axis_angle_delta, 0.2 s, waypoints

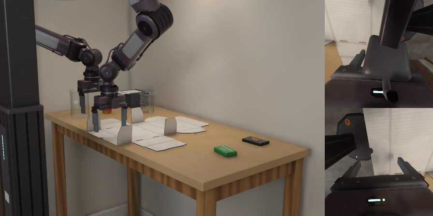R 225 1 52, 0 0 -100, 100 4 0, 110. L 225 141 93, 0 0 -100, -100 -4 0, 79. Base. Camera -511 -1349 450, 57 79 -21, 81 -59 0

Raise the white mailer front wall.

right position: 0.0 0.0 0.0
left position: -0.1 0.0 -0.1
base: 0.0 0.0 0.0
